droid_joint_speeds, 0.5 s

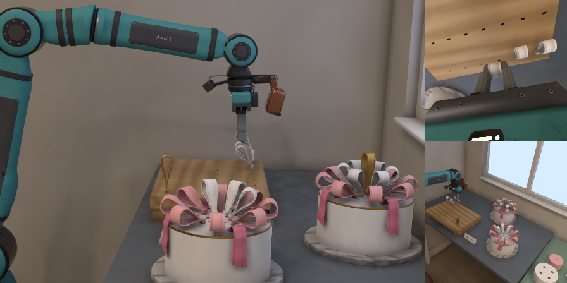R joints 14 6 93 0 78 5, 708 -166 167, 6 -2 -100, 34 94 0, 21. Base. Camera 38 -1865 521, 32 93 -20, 95 -32 3

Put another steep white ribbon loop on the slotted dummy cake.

[0.33, -0.06, -0.16, 0.02, 0.24, -0.26, 0.83, 0.000, 0.000, 0.000]
